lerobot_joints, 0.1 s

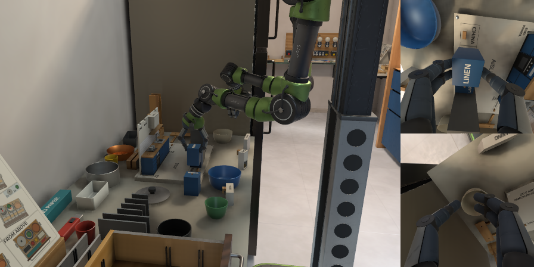R joints 26 -11 111 -40 -95 -98, 332 -421 151, 0 0 -100, 39 92 0, 23, tips 0 -21 146, 12 20 147, -12 20 147. L joints -34 1 94 -24 -62 -141, 470 4 120, -1 -1 -100, 100 1 -1, 43, tips 0 30 145, 12 -30 147, -12 -30 147. Torso joints 838. Base. Camera 220 1334 640, 16 -93 -32, -99 -16 0
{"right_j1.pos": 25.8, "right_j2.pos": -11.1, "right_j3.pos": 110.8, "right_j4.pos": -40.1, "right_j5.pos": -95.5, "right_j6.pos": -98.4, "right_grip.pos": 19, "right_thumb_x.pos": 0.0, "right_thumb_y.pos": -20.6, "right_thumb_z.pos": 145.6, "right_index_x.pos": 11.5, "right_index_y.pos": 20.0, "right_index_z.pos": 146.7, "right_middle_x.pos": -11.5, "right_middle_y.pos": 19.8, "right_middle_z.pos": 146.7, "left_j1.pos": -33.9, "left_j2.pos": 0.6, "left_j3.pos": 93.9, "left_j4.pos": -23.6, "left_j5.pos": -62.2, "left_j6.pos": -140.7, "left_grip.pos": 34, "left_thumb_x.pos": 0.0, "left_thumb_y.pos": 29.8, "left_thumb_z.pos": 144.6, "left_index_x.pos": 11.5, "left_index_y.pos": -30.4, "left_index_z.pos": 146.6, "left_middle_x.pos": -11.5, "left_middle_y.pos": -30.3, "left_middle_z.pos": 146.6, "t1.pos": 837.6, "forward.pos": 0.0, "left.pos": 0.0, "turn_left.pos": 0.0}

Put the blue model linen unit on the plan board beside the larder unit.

{"right_j1.pos": 25.8, "right_j2.pos": -11.1, "right_j3.pos": 110.8, "right_j4.pos": -40.1, "right_j5.pos": -95.5, "right_j6.pos": -98.4, "right_grip.pos": 19, "right_thumb_x.pos": 0.0, "right_thumb_y.pos": -20.9, "right_thumb_z.pos": 145.6, "right_index_x.pos": 11.5, "right_index_y.pos": 20.3, "right_index_z.pos": 146.8, "right_middle_x.pos": -11.5, "right_middle_y.pos": 20.0, "right_middle_z.pos": 146.9, "left_j1.pos": -34.1, "left_j2.pos": 0.8, "left_j3.pos": 90.9, "left_j4.pos": -24.3, "left_j5.pos": -59.6, "left_j6.pos": -138.9, "left_grip.pos": 23, "left_thumb_x.pos": 0.0, "left_thumb_y.pos": 9.3, "left_thumb_z.pos": 138.3, "left_index_x.pos": 11.5, "left_index_y.pos": -12.6, "left_index_z.pos": 141.7, "left_middle_x.pos": -11.5, "left_middle_y.pos": -12.6, "left_middle_z.pos": 142.4, "t1.pos": 837.7, "forward.pos": -0.1, "left.pos": -0.2, "turn_left.pos": 0.0}
